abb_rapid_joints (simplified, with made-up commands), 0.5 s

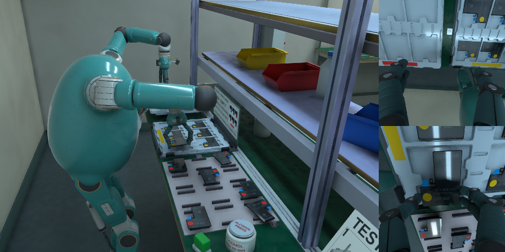R joints 93 40 -87 126 76 -84 107, 319 -57 44, 10 -8 -99, 99 1 10, 71, tips 0 -47 146, 12 41 147, -12 41 146. L joints 82 101 -56 133 -71 90 -36, 315 318 211, 0 1 -100, 0 -100 -1, 126, tips 0 75 145, 12 -74 147, -12 -74 147. Torso joints 474. Base. Camera 48 -1344 709, 22 89 -40, 97 -23 1
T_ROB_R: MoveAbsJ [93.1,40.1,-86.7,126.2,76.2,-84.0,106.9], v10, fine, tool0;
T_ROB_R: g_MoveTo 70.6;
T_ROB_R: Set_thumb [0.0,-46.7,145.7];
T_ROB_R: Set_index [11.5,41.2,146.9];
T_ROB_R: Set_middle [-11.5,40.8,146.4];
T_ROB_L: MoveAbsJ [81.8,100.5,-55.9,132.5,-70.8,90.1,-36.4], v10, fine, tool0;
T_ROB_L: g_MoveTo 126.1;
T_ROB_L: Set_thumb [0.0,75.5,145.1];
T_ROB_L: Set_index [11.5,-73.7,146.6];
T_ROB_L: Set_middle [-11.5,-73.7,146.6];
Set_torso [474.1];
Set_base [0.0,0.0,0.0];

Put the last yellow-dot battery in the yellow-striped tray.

T_ROB_R: MoveAbsJ [92.1,40.0,-86.9,124.6,75.1,-82.6,105.0], v20, fine, tool0;
T_ROB_R: g_MoveTo 55.6;
T_ROB_R: Set_thumb [0.0,-37.6,145.5];
T_ROB_R: Set_index [11.5,33.4,146.4];
T_ROB_R: Set_middle [-11.5,33.4,145.6];
T_ROB_L: Set_thumb [0.0,75.4,145.6];
T_ROB_L: Set_index [11.5,-73.4,146.6];
T_ROB_L: Set_middle [-11.5,-73.0,146.6];
Set_base [0.0,0.2,0.0];
